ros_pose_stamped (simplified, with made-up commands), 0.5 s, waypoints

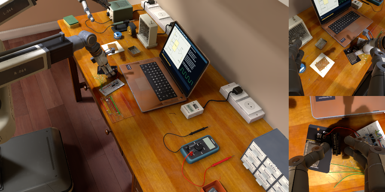R 617 37 33, 40 -2 -91, -6 -100 -1, 28, tips 0 -23 145, 12 22 147, -12 22 147. L 628 217 273, 55 -57 -61, -73 -69 0, 126, tips 0 75 145, 12 -74 147, -12 -74 147. Camera 330 -974 1004, 30 60 -74, 92 -38 6
right_pose: {position: {x: 0.6167, y: 0.0371, z: 0.0327}, orientation: {x: 0.978, y: -0.030, z: 0.207, w: 0.004}}
right_gripper: {position: 0.0278}
right_thumb: {thumb_x: 0.0000, thumb_y: -0.0227, thumb_z: 0.1450}
right_index: {index_x: 0.0115, index_y: 0.0222, index_z: 0.1467}
right_middle: {middle_x: -0.0115, middle_y: 0.0222, middle_z: 0.1467}
left_pose: {position: {x: 0.6276, y: 0.2170, z: 0.2732}, orientation: {x: 0.825, y: -0.355, z: 0.405, w: 0.173}}
left_gripper: {position: 0.1261}
left_thumb: {thumb_x: 0.0000, thumb_y: 0.0752, thumb_z: 0.1454}
left_index: {index_x: 0.0115, index_y: -0.0741, index_z: 0.1465}
left_middle: {middle_x: -0.0115, middle_y: -0.0741, middle_z: 0.1465}

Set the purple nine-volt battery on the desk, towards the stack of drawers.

right_pose: {position: {x: 0.6190, y: 0.0363, z: 0.0275}, orientation: {x: 0.978, y: -0.030, z: 0.207, w: 0.003}}
right_gripper: {position: 0.0283}
right_thumb: {thumb_x: 0.0000, thumb_y: -0.0230, thumb_z: 0.1451}
right_index: {index_x: 0.0115, index_y: 0.0221, index_z: 0.1462}
right_middle: {middle_x: -0.0115, middle_y: 0.0221, middle_z: 0.1462}
left_pose: {position: {x: 0.6275, y: 0.2170, z: 0.2732}, orientation: {x: 0.825, y: -0.355, z: 0.405, w: 0.172}}
